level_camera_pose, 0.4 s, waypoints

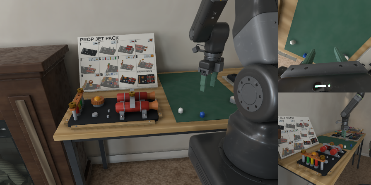R 285 345 715, -1 100 0, 78 1 63, 65. Camera 1229, -2 45 89, 100 4 0
R571586429499600500578501563065

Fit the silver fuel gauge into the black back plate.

R601594429499600500556500583065
